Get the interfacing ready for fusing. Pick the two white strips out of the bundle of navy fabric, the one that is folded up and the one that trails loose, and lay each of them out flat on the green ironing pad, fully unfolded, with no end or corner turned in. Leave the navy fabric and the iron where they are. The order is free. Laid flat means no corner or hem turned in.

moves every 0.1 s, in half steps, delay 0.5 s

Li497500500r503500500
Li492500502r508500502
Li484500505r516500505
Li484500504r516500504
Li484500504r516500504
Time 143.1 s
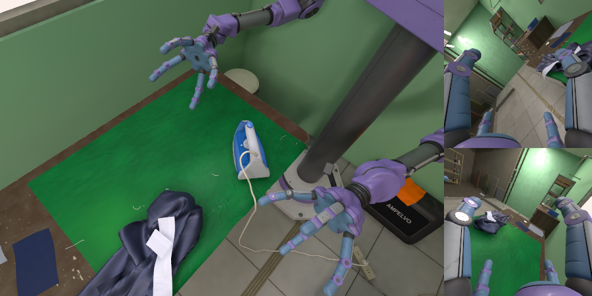C558 R477641394460507409414531540196t500390679i609500679m500609679r391500679 L550646278416507447447504584195t500610679i610500679m500390679r390500679

Li483500503r517500503
Li483500502r517500502
Li483500502r517500502
Li483500501r517500501
Li483500500r517500500
Li483500499r517500499
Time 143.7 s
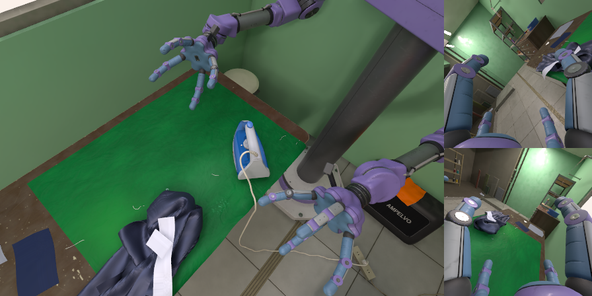C558 R477641394460507409414531540196t500390679i609500679m500609679r391500679 L550647278416507447447504584195t500610679i592500683m500390679r408500683

Li484500499r516500499
Li487500499r516500498
Li488500499r516500497
L490502503503500499500i488500499r516500496
L476504508509502499500i489500499r514500497
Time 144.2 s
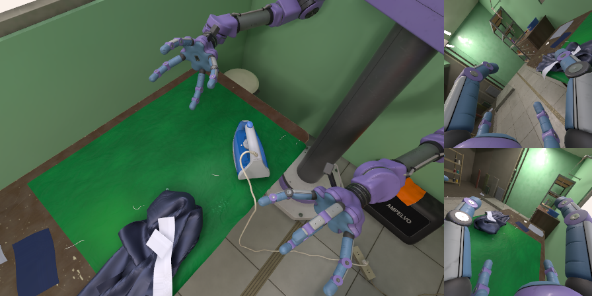C558 R477641394460507409414531540196t500390679i609500679m500609679r391500679 L550647278416507447447504584195t500610679i568500686m500390679r432500686

L462504512513504498500i489500499r512500497
L450506516516506497500i489500498r511500497
L440508519518506496500i489500498r509500498
L430510524523508496500i488500497
L416512527529510496500i489500497
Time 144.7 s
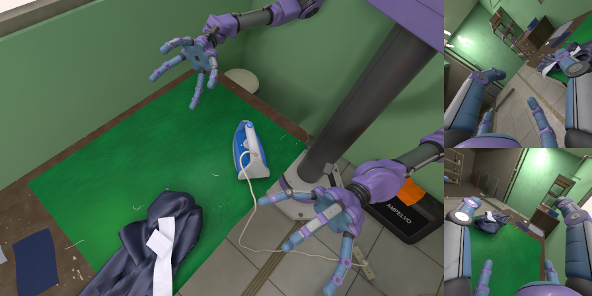C558 R477641394460507409414531540196t500390679i609500679m500609679r391500679 L549647278416508447447504585195t500610679i547500684m500390679r456500683

L401512532534512495500i489500497
L396514535536512496500i492500498
L396514535536512494500
L397514533536512494500
L395514532536512494500
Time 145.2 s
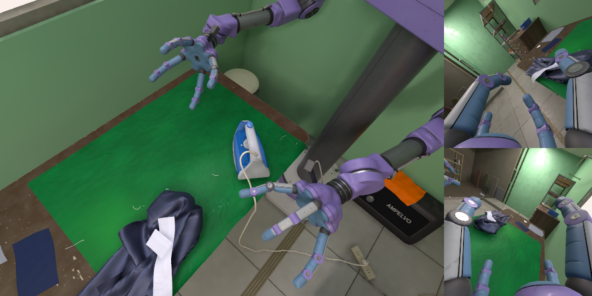C558 R477641394460507409414531540196t500390679i609500679m500609679r391500679 L535649283414517452450491586195t500610679i531500682m500390679r472500679

L395516532536512494500
L395516532534512493500
L397516533534512493500
L400518530534512493500
L407524522527508495500
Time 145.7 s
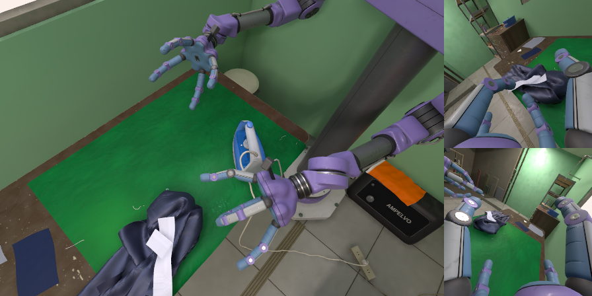C558 R477641394460507409414531540196t500390679i609500679m500609679r391500679 L508653292411533469458466584195t500610679i520500679m500390679r473500679

L419530511518506496500
L435536504
L446538497504500499500
L458536498
L472526496
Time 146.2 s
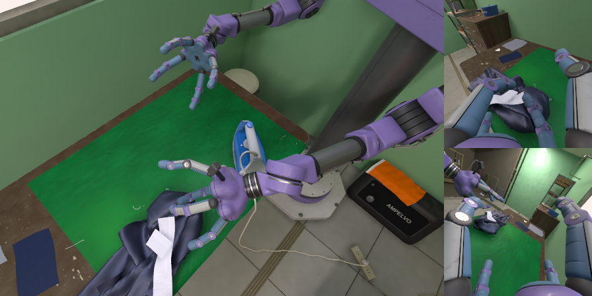C558 R477641394460507409414531540196t500390679i609500679m500609679r391500679 L480658302410543491465443574195t500610679i520500679m500390679r473500679

L487516495
L498506495
hold
hold
hold
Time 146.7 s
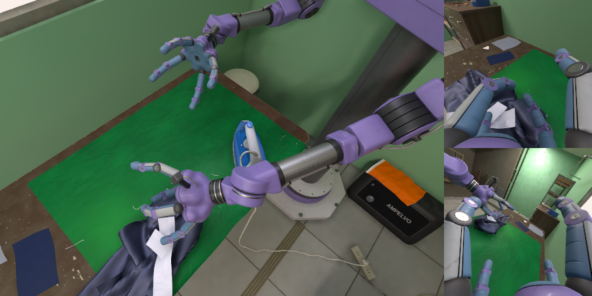C558 R477641394460507409414531540196t500390679i609500679m500609679r391500679 L463666304411545498466437570195t500610679i520500679m500390679r473500679

L498510499
L498520499
L496526501
L498524499
L504516499
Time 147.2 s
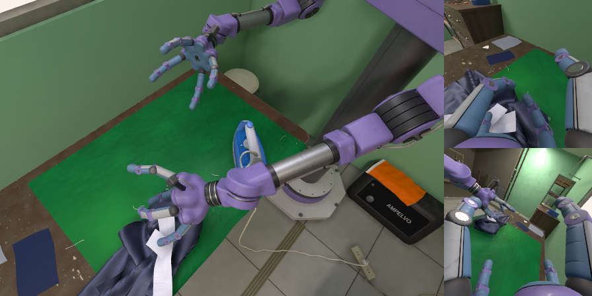C558 R477641394460507409414531540196t500390679i609500679m500609679r391500679 L461668303411545497466437570195t500610679i520500679m500390679r473500679

L513506500
L516500504
L518496502
L518494502
L521496501
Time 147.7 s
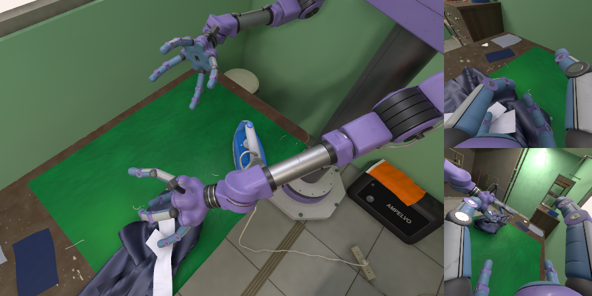C558 R477641394460507409414531540196t500390679i609500679m500609679r391500679 L461673303411545497466437570195t500610679i520500679m500390679r473500679

L518494502
L518494502
L518494502
L516496502
L511496500
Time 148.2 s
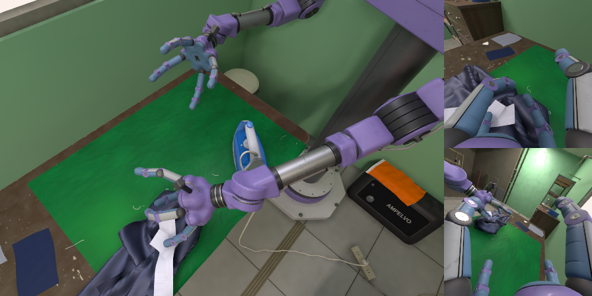C558 R477641394460507409414531540196t500390679i609500679m500609679r391500679 L465672304411545497466437570195t500610679i520500679m500390679r473500679

hold
hold
hold
L500486500
L504472499498502499500
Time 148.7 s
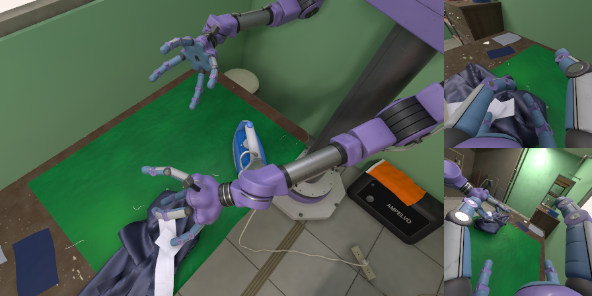C558 R477641394460507409414531540196t500390679i609500679m500609679r391500679 L470671304411545497466437570195t500610679i520500679m500390679r473500679

L516472491491504497500
L529488479483508494500
L538508465476510491500
L545526459472514490500
L545534459470514489500
L545536457468514488500
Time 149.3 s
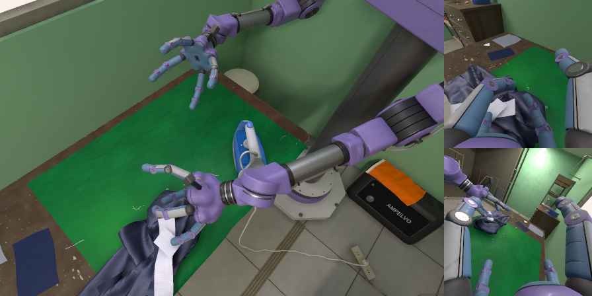C558 R477641394460507409414531540196t500390679i609500679m500609679r391500679 L471667304411545497466438571195t500610679i520500679m500390679r473500679

L547536459468514488500
L545534459470514489500
L538530467476510491500
L526520475483506494500
L513510488491504497500
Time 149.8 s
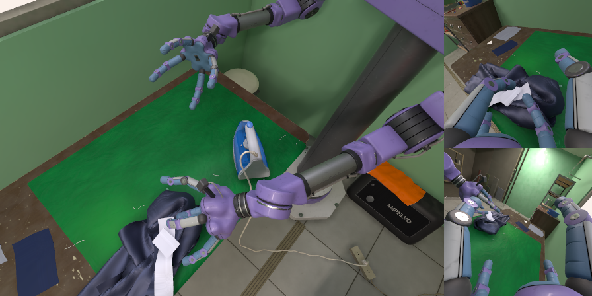C558 R477641394460507409414531540196t500390679i609500679m500609679r391500679 L482672294415552495470460587195t500610679i520500679m500390679r473500679

hold
hold
L500500500
Li495500500r505500500
hold
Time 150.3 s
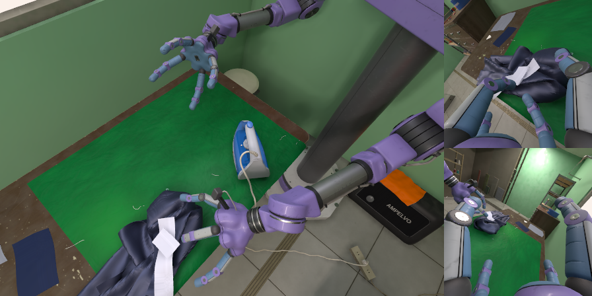C558 R477641394460507409414531540196t500390679i609500679m500609679r391500679 L491679286418557491477482596195t500610679i520500679m500390679r473500679

hold
hold
hold
hold
hold
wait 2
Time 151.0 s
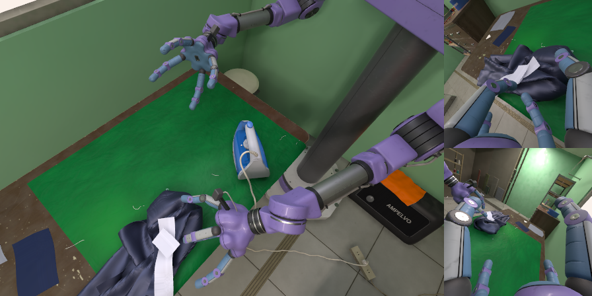C558 R477641394460507409414531540196t500390679i609500679m500609679r391500679 L491680285419557491477483596195t500610679i515500679m500390679r477500679

hold
L491510495498502495500
L483522489498504489500
L475526487498506489500
L477524487498504489500
L476518491498502493500
L474514495
L475512497
L475510497
L479510499
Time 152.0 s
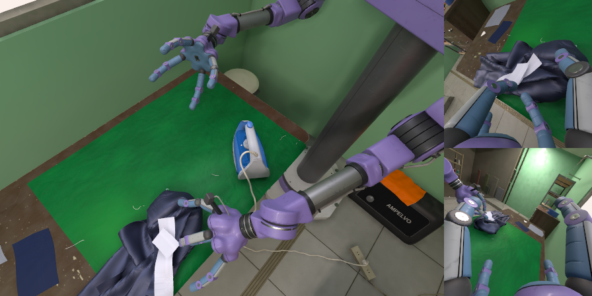C558 R477641394460507409414531540196t500390679i609500679m500609679r391500679 L488684283422562492479486597195t500610679i515500679m500390679r478500679

L484510498
L492512497
L501510498
L511506500
L517500500
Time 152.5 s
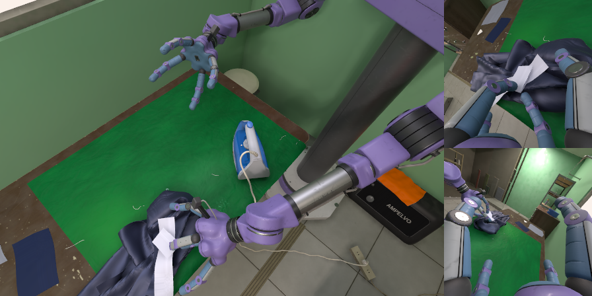C558 R477641394460507409414531540196t500390679i609500679m500609679r391500679 L481688282423564492479487597195t500610679i515500679m500390679r478500679

L518498498
L517498500
L511498500
L504498499
hold
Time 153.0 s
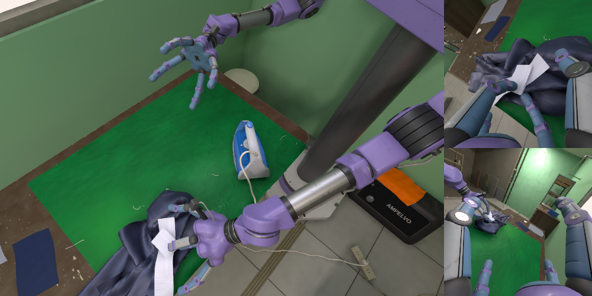C558 R477641394460507409414531540196t500390679i609500679m500609679r391500679 L481690282424564492479487597195t500610679i515500679m500390679r478500679

hold
L506494502
L510486502
L515478501
L513472500
L510462502
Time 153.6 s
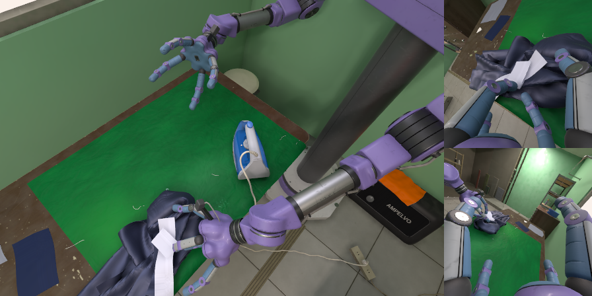C558 R477641394460507409414531540196t500390679i609500679m500609679r391500679 L484689282423564492479487597195t500610679i515500679m500390679r478500679

L505454504502500501500
L488452515509496503500
L471458528519490507500
L455464537526486511500
L451474542529484515500
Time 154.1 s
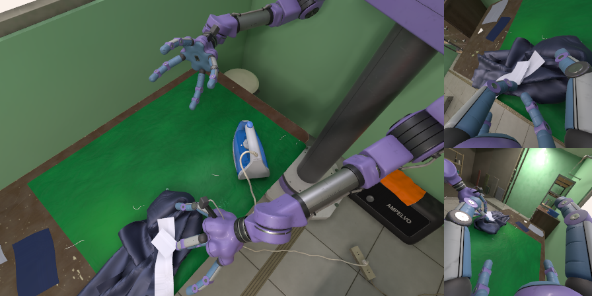C558 R477641394460507409414531540196t500390679i609500679m500609679r391500679 L487685282424564492479487597195t500610679i515500679m500390679r478500679

L448480543529484515500
L448478545529484515500
L448478545531482515500
L448480545531484515500
L454488539526486511500
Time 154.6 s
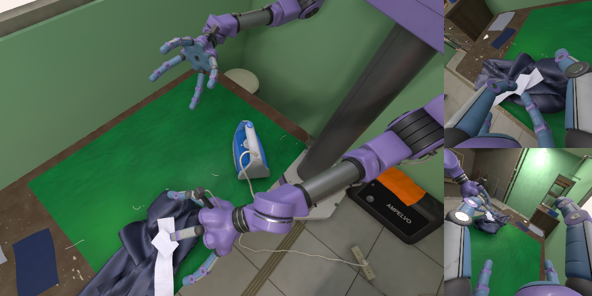C558 R477641394460507409414531540196t500390679i609500679m500609679r391500679 L482674287421561495474474593195t500610679i515500679m500390679r478500679

L461498531520488509500
L476512519512492507500
L489520507
L496526501
L496524499
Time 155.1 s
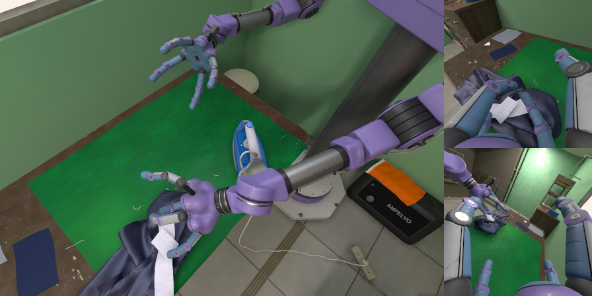C558 R477641394460507409414531540196t500390679i609500679m500609679r391500679 L468668299414551498466446577195t500610679i515500679m500390679r478500679

L502518501
L511508500
L516504502
L519498500
L519494500
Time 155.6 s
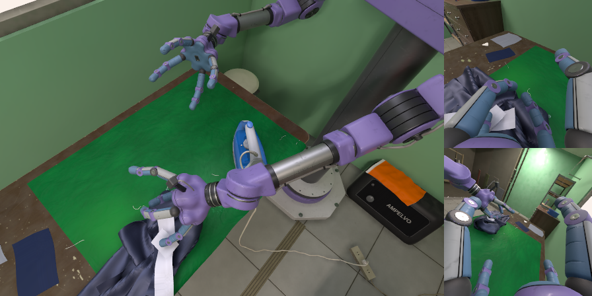C558 R477641394460507409414531540196t500390679i609500679m500609679r391500679 L462671303412547497465437569195t500610679i515500679m500390679r478500679

L520494499
L519494500
L519496500
hold
hold
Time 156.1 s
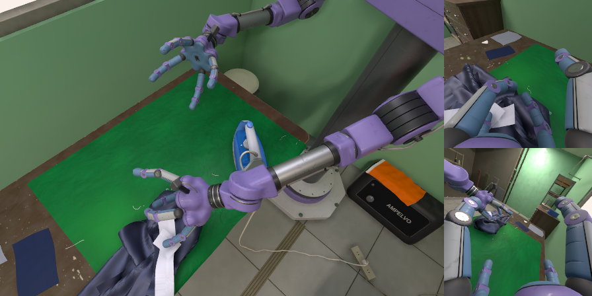C558 R477641394460507409414531540196t500390679i609500679m500609679r391500679 L464673303412547497465438570195t500610679i515500679m500390679r478500679

hold
hold
hold
L506496500
L513494500
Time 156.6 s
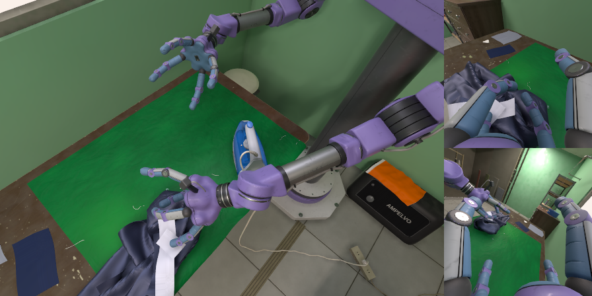C558 R477641394460507409414531540196t500390679i609500679m500609679r391500679 L469672303412547497465438570195t500610679i515500679m500390679r478500679

L517496500
L515498499
L515498501
L515500501
L509500499
